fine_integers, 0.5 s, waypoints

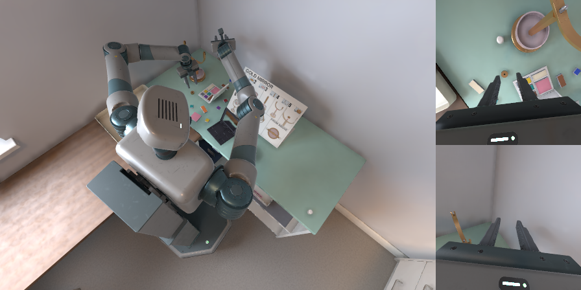R 836 360 321, 70 62 -35, 68 -73 6, 45. L 616 433 82, 11 0 -99, 91 -40 10, 46. Base. Camera -66 -281 1110, 36 27 -89, 59 -81 0
83605,36042,32090,-21360,-8856,-15187,4526,61604,43261,8164,25765,16918,1396,4592,0,0,0

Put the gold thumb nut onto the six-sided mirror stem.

83556,36042,32128,-21351,-8857,-15189,4526,60713,43271,1574,25255,18701,72,4591,-3,0,2
